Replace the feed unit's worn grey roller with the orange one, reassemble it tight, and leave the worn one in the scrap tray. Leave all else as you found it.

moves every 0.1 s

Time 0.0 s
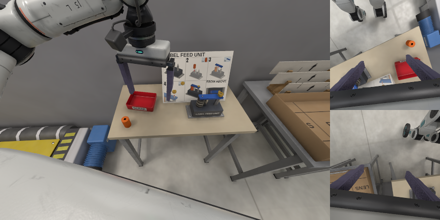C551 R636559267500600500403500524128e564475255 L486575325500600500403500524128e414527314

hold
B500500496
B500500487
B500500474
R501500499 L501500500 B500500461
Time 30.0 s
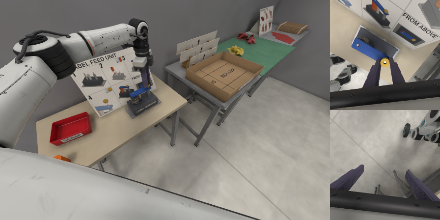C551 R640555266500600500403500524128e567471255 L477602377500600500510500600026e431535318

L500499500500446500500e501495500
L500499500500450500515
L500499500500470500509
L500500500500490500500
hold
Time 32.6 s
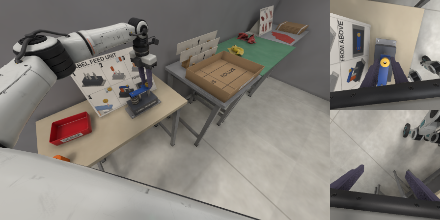C551 R641550264500600500403500525128e568467254 L480597377500600500575500433035e433530318

L500500500500553500500
L500500500500553500500
L500500500500549500500
L500500500500530500500
L500500500500510500500
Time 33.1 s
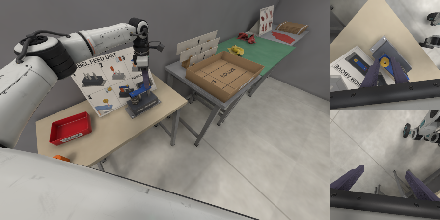C551 R641550264500600500403500525128e568467254 L480597377500600500507500400035e433530318

hold
L500500500500500500465
hold
hold
hold
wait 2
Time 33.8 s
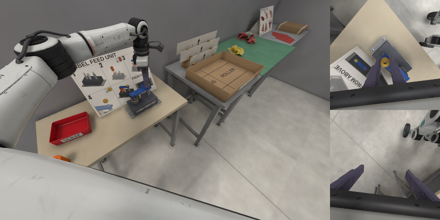C551 R641550264500600500403500525128e568467254 L480597377500600500506500400026e433530318

L500500500500496500500
L500500500500478500500
L500500500500458500500
L500499500500450500500
L500499500500449500500e500495500
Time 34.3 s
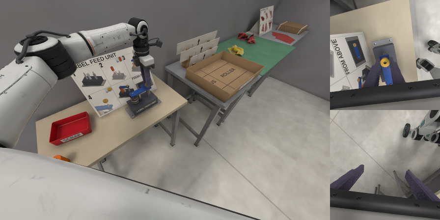C551 R641550264500600500403500525128e568467254 L480597377500600500564500423026e433530318

L500499500500448500500
L500499500500448500500
L500499500500449500500
L500498500500449500500
L500498500500448500500
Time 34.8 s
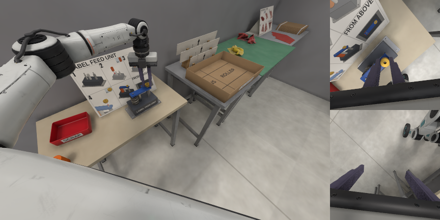C551 R640555266500600500403500524128e567471255 L477602377500600500599500512026e431534318

L500498500500448500500
L500498500500449500500
L500498500500449500500
L500498500500448500500
L500497500500448500500
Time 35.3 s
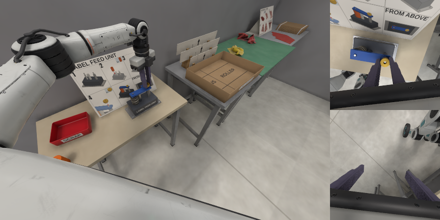C551 R640555266500600500403500524128e567471255 L477602377500600501544499590026e431534318

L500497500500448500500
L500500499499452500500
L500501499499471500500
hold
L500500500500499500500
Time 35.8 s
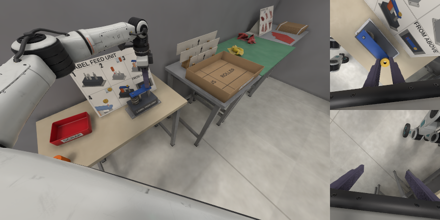C551 R640555266500600500403500524128e567471255 L477601377500600500490500599026e431534318

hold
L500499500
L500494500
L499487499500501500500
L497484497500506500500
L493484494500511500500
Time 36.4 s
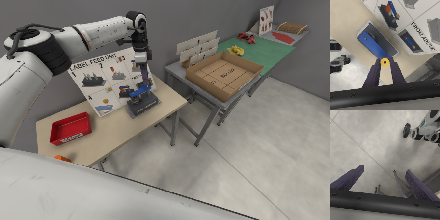C551 R640555266500600500403500524128e567471255 L476596376500600500496500600027e430532318

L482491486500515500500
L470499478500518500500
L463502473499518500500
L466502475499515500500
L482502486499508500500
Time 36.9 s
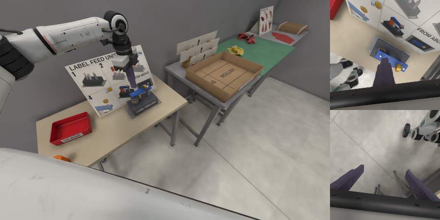C551 R640555266500600500403500524128e567471255 L461595365500600501525499597000e410531311

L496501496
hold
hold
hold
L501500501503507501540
